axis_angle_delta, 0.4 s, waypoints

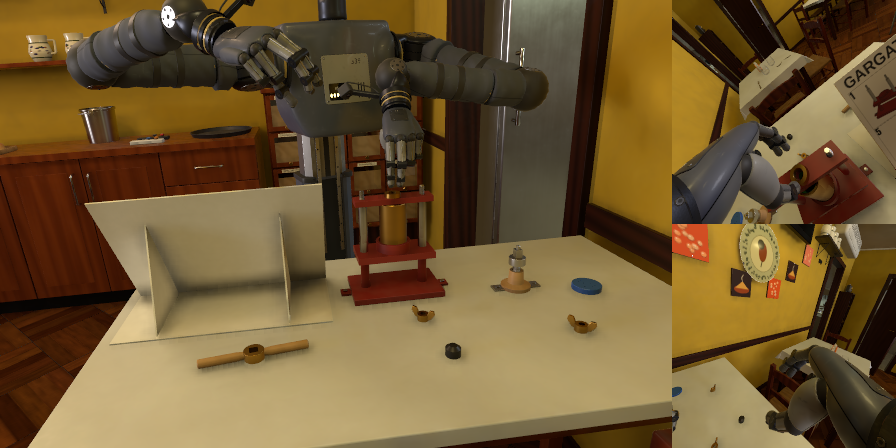R 526 -249 435, 21 54 -81, 93 15 34, 59, tips 15 10 124, 24 84 125, 6 84 125, -10 40 66, -22 39 60. L 415 -36 250, 4 -4 -100, -94 34 -6, 46, tips 15 -16 124, 24 -77 125, 7 -77 125, -10 -41 64, -21 -39 58. Camera 1201 -457 465, -89 33 -33, 37 93 -6

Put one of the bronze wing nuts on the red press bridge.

right position: 0.0 0.0 0.0; rotation: -0.56 0.83 0.01 0.4; gripper: 6.0; thumb: 0.0 0.1 0.0; index: 0.0 0.0 0.0; middle: 0.0 -0.1 0.0; ring: 0.0 0.0 0.0; little: 0.0 0.0 0.0
left position: 5.1 -0.4 0.4; rotation: -0.21 -0.33 -0.92 17.6; gripper: 3.4; thumb: 0.1 -1.0 -0.1; index: -0.1 0.7 0.0; middle: 0.0 0.6 -0.1; ring: 0.0 0.0 0.1; little: 0.1 0.0 0.2
